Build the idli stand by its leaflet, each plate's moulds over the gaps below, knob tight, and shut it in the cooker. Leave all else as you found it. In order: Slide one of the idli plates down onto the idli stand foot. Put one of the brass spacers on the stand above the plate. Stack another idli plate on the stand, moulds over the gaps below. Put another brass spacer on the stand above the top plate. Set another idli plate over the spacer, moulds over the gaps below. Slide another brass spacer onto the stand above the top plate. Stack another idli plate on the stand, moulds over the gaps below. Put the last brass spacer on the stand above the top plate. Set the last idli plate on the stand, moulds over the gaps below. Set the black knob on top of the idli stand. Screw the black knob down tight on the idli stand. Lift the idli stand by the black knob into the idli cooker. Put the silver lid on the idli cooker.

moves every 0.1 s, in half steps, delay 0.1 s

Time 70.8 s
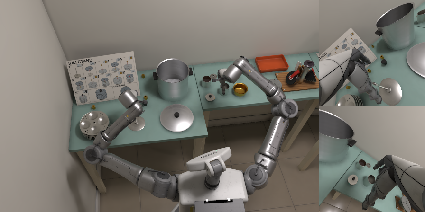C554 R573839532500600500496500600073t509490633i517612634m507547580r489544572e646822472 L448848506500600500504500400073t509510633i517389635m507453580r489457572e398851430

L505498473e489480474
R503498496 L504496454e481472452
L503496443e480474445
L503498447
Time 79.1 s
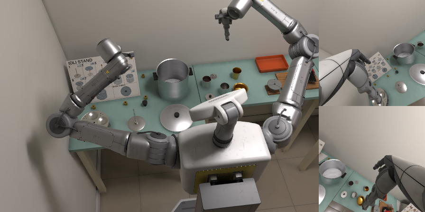C554 R560739535500600500488500599073t509490633i517612634m507547580r489544572e638722482 L439747486500600500512500401073t509510633i517389635m507453580r489457572e390744405

B506497556
B507497562
B508497569
R503498496 B508496574
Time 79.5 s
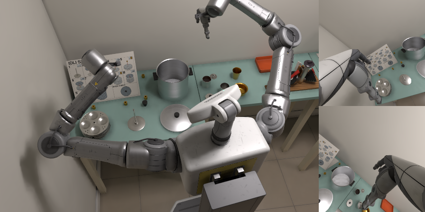C554 R536739538500600500473500596073t509490633i517612634m507547580r489544572e624722494 L423747472500600500527500404073t509510633i517389635m507453580r489457572e388744387

B509496579
B509496582
B509496586
B509496587
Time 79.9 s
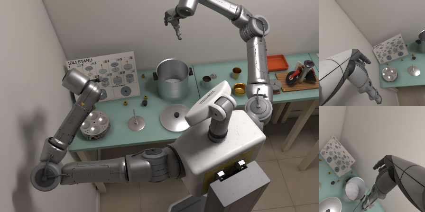C554 R494739535500600500450500586073t509490633i517612634m507547580r489544572e587722516 L402747442500600500551500414073t509510633i517389635m507453580r489457572e390744348

B510496588
B510496587
L504498498 B510495587
B509495584
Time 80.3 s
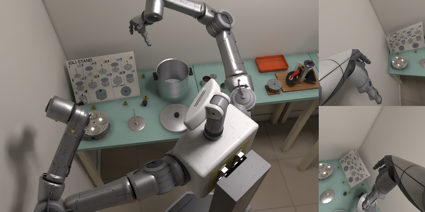C554 R460739523500600500432500573073t509490633i517612634m507547580r489544572e559722524 L391747412500600500568500427073t509510633i517389635m507453580r489457572e398744322

B509496581
B508497576
B508497572
B507496566
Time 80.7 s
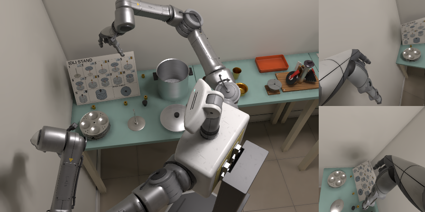C554 R425739501500600500416500554073t509490633i517612634m507547580r489544572e517722527 L386747377500600500584500446073t509510633i517389635m507453580r489457572e418744288

B507497559
B506497552
B505498544
B503498536
